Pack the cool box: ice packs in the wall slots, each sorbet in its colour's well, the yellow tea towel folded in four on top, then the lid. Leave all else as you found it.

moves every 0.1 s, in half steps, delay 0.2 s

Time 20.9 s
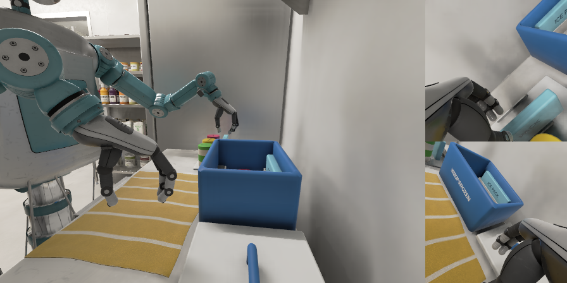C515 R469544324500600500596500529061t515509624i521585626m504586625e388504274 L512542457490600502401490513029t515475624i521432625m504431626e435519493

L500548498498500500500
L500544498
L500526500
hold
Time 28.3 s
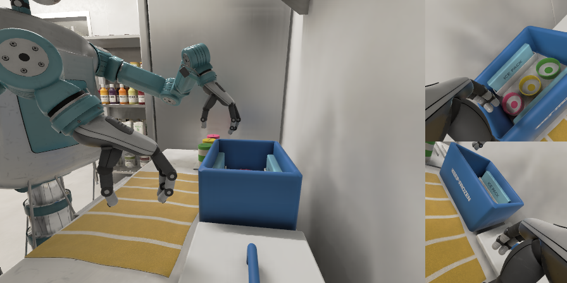C515 R469544324500600500596500529061t515509624i521585626m504586625e388504274 L501529409486599503403486519070t515496624i521411625m504411625e453505477

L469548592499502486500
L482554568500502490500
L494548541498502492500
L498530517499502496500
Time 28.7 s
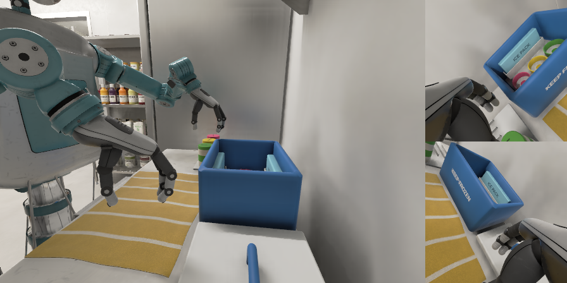C515 R469544324500600500596500529061t515509624i521585626m504586625e388504274 L493536429498600501402498521070t515496624i521411625m504411625e439508499

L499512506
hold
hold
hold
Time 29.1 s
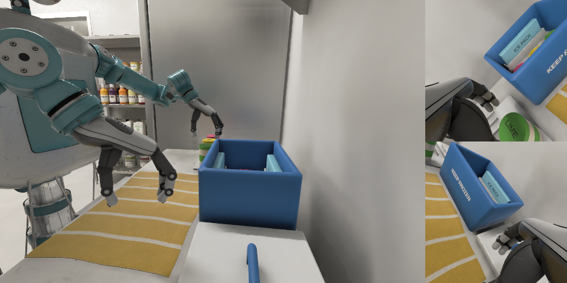C515 R469544324500600500596500529061t515509624i521585626m504586625e388504274 L493542433500600500402500522070t515496624i521411625m504411625e436508502

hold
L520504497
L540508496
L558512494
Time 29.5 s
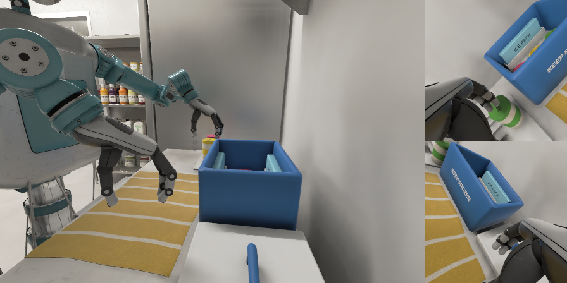C515 R469544324500600500596500529061t515509624i521585626m504586625e388504274 L494542433500600500402500522070t515496624i521411625m504411625e437508501

L566516492
L550526496500498500500
L528534497
L512536499
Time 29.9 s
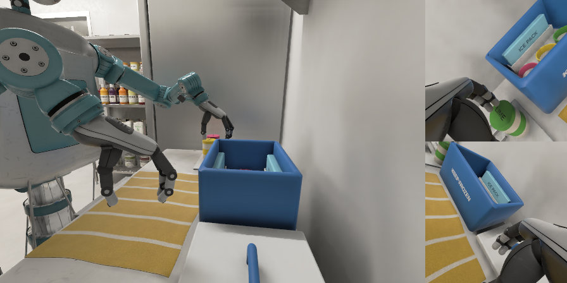C515 R469544324500600500596500529061t515509624i521585626m504586625e388504274 L506545431500600500402500522070t515496624i521411625m504411625e441510495

L504534499
L496532501
Lm500498502
Lm500498503
